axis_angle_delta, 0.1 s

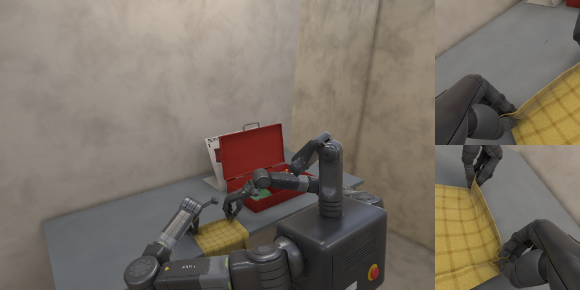R 537 -30 33, 0 15 -99, 69 71 11, 0, tips 18 44 122, 22 58 125, 4 55 124, -13 52 122, -27 53 109. L 537 158 34, 0 -20 -98, -99 14 -3, 0, tips 15 -42 125, 24 -50 126, 4 -48 126, -12 -47 121, -28 -49 109. Base. Camera -369 654 782, 78 -53 -34, -56 -83 -1

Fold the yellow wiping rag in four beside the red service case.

right position: 1.6 0.0 0.0; rotation: -0.05 0.08 1.00 0.5; thumb: -0.1 1.4 -0.6; index: -0.1 -1.1 -0.5; middle: 0.0 -0.4 -0.2; ring: 0.0 0.0 0.0; little: 0.0 0.0 0.0
left position: 1.6 0.1 0.0; thumb: 0.2 -2.3 -1.0; index: -0.5 1.4 -0.6; middle: 0.1 0.6 -0.4; ring: 0.0 0.0 0.0; little: 0.0 0.0 0.0
base: 0.0 0.0 0.0
